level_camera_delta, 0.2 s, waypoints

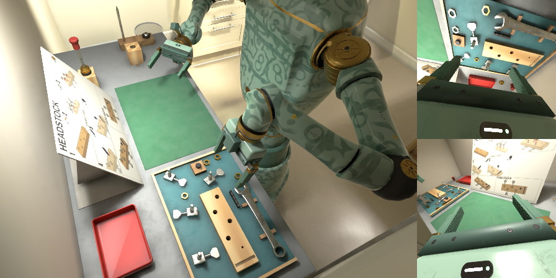R -129 622 791, -40 18 -90, -91 -3 41, 110. L 81 592 371, -27 95 -13, 43 0 -90, 110. Base. Camera 751, 4 79 61, 100 -5 0

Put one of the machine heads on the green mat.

R502524526511509492500 L500500500 B500500500
